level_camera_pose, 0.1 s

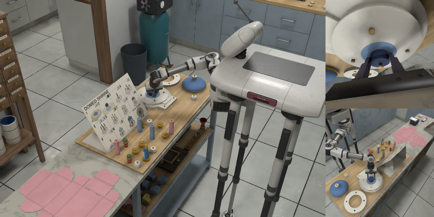R -63 1417 2010, -12 87 49, -97 1 -24, 51. Base. Camera 1477, 0 61 79, 100 0 0
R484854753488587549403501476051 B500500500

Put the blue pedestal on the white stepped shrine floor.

R484855753488587548403500476068
